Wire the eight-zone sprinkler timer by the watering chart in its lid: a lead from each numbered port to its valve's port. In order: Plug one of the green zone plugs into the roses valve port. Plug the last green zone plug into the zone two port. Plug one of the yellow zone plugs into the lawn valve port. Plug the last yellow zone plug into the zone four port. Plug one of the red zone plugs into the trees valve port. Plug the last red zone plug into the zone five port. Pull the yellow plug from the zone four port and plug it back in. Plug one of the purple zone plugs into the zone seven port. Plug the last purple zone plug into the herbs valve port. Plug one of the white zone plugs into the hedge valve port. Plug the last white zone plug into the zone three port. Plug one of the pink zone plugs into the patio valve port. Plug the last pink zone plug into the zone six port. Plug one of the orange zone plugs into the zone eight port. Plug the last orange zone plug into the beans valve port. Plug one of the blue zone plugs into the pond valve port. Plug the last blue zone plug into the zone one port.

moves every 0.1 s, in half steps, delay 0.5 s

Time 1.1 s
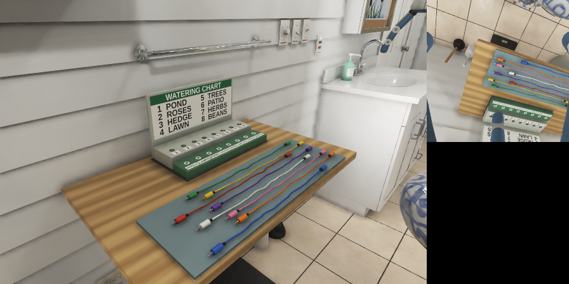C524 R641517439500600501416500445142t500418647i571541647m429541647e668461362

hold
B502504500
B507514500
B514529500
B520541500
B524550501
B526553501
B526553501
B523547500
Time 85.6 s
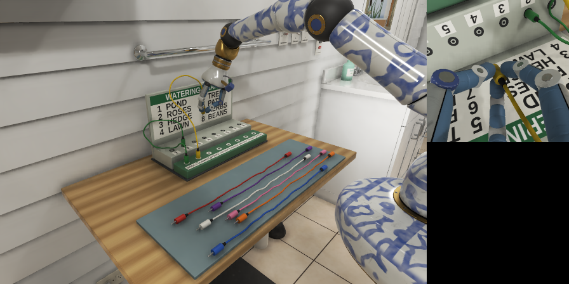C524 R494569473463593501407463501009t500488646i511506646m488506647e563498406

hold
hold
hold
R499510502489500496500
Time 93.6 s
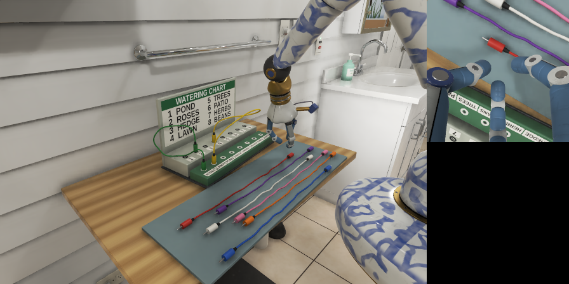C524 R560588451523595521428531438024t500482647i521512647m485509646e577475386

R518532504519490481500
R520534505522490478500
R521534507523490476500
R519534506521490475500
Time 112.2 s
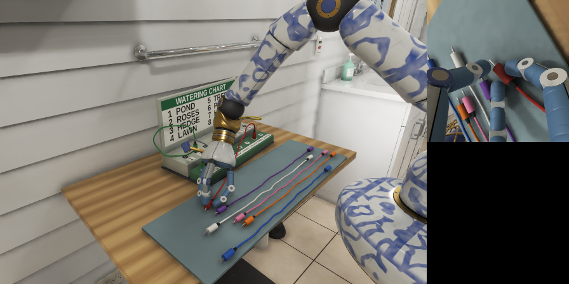C524 R498602389475579444532562572020t500482647i515509647m484509647e559492393

hold
Rt500504500i497500501m503501501
Rt500505500i495499500m505499500
Rt500505500
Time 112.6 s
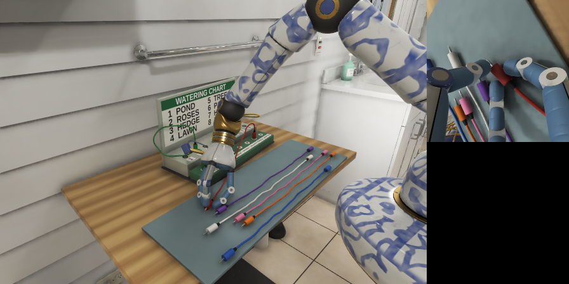C524 R498602389475579444532561572019t500482647i515507646m484507646e559493393

Rt500505500i494498500m506498500
Rt500505500i499501500m501501500
Rt500502499i495499498m505499498
Rt500504497i492498496m508498496
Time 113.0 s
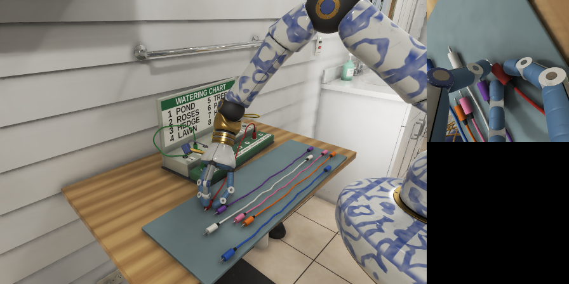C524 R498602389475579444532561572017t500484647i515507647m485507647e559493393

hold
R500494500
R500466500t500502499i493498497m507498497
R504438506501500503500
R518432527506504513500
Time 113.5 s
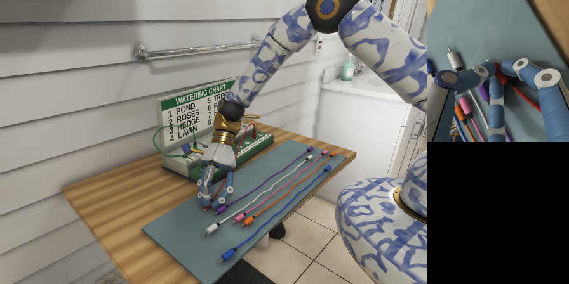C524 R498602389475579444532561572011t500488647i513506647m487506647e559493393

R534446550512510521500
R544466568516514529500i492498496m508499496
R550484576518514534500
R554496582519516536500i492499497
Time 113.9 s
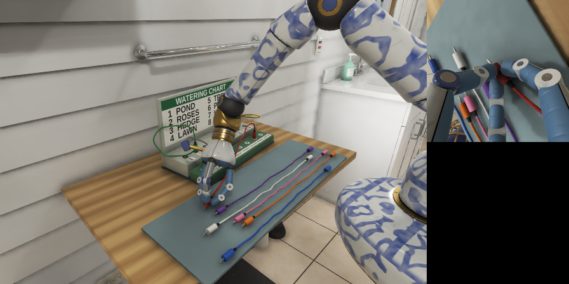C524 R497598389475579444532562572009t500490645i512505647m487505647e560492392

R554498582519516536500m507499497
R552498583519516538500t500500501e549494536
R547502579517514536500i492499496
R531518570516512529500m508499497
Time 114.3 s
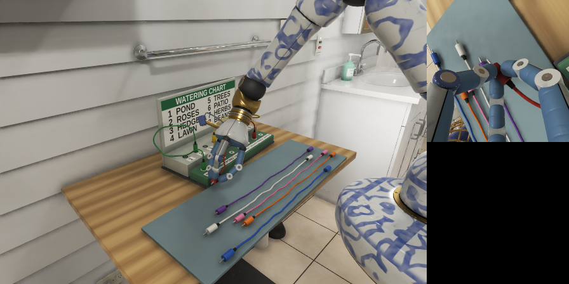C524 R504588400457578454527560575009t500490645i512505647m487506647e571481392

R514530551510508520500t500500499
R501522528505504510500
R499508510m508499497
hold
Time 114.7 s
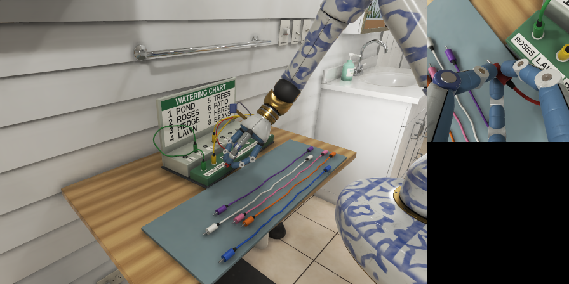C524 R514587418433568470520556580009t500490646i512506647m487506646e584478399

Rt500499501
R497502501
R489512502500498500500
R481522506
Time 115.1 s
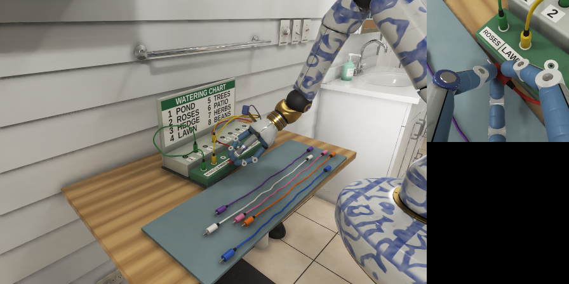C524 R517592428424561477518553583009t500490645i512506646m487506647e586482408

R483520507500498500500
R492512506
R497508503
R497506503
hold
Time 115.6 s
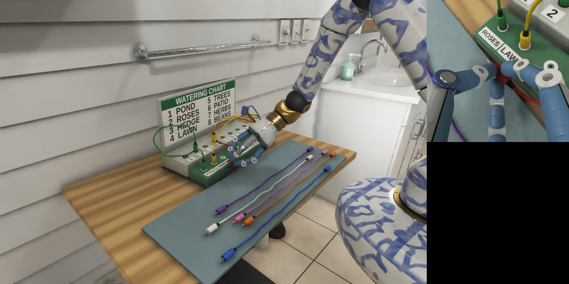C524 R516593428424561477517553583010t500489646i512506646m487506647e585483409

R499502502497498501500i494500498m506500498
R498504506489490507500i498500500m502500500
R497506508480482514500i501500500m500501500
R497508509475478519500t500498500i501501500m499501500
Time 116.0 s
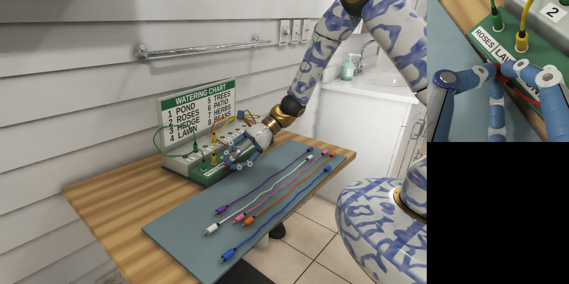C524 R514596429424561476517553583010t500489646i512506646m487506647e583486411

R497510508474478521500t500498500i502502500m499502500
R497508508476478521500i501502500
R498508506478480520500
R501506504485488512500
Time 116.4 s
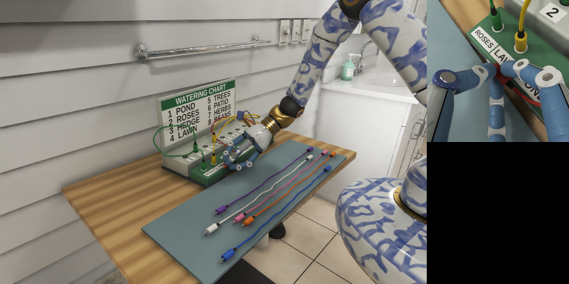C524 R513596429424557470511557581010t500489646i513505647m487505647e583491416

Rt500501499i499500500
hold
hold
Rt500500499i499500500m502500500
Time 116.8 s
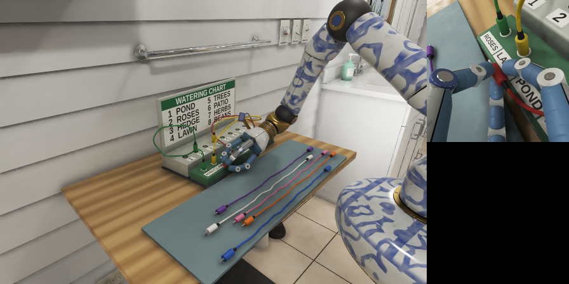C524 R513597430423542451493569572015t500486646i514507647m485507647e582501424

Rt500499500i495498500m506498500
hold
Ri499501500m506498500
Rt500502499i495499497m504498497
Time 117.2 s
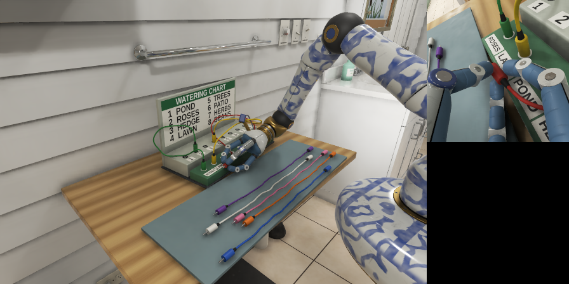C524 R513598431424535445485573567015t500485646i514507647m485507647e582507428

Rt500506497i490495494m510496494
Rt500509496i486493492m513494491
R504492495t500507497i489494494m510496494
R511480491m510496495
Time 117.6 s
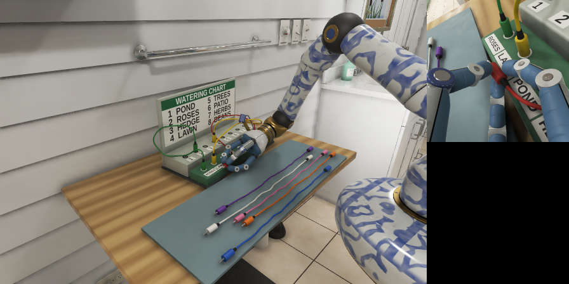C524 R513598431424535445485573566013t500484646i513506648m488506648e583507428

R518460491507502498500
R525438496515502494500i489494494
R529416501525502488500t500507497i488494494m512495494
R528400510536502481500i487493493
